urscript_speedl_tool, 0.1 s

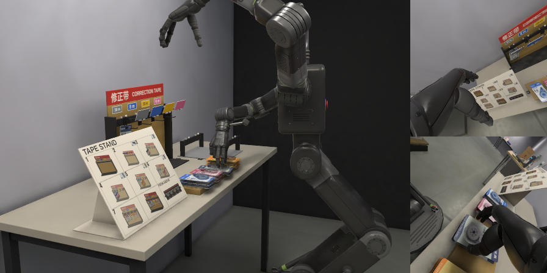R 74 481 1850, 0 100 0, -26 0 -97, 67, tips 15 6 125, 24 88 126, 6 88 126, -10 40 66, -22 39 60. L -74 -25 1453, 0 100 0, 97 0 -26, 96, tips 15 12 123, 21 -106 124, 4 -106 125, -13 -107 122, -28 -104 102. Base. Camera 542, 0 19 98, 100 1 0

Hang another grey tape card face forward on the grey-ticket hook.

speedl(in_tool([0.000, -0.008, 0.016, 0.00, 0.00, 0.00]), a=5) # right
rq_move(76) # right
set_thumb([0.000, 0.000, 0.000]) # right
set_index([0.000, 0.000, 0.000]) # right
set_middle([0.000, 0.000, 0.000]) # right
set_ring([0.000, 0.000, 0.000]) # right
set_little([0.000, 0.000, 0.000]) # right
speedl(in_tool([0.000, 0.000, 0.000, 0.00, 0.00, 0.00]), a=5) # left
rq_move(0) # left
set_thumb([0.000, 0.000, 0.000]) # left
set_index([0.000, 0.000, 0.000]) # left
set_middle([0.000, 0.000, 0.000]) # left
set_ring([0.000, 0.000, 0.000]) # left
set_little([0.000, 0.000, 0.000]) # left
set_base([0.000, 0.000, 0.00])
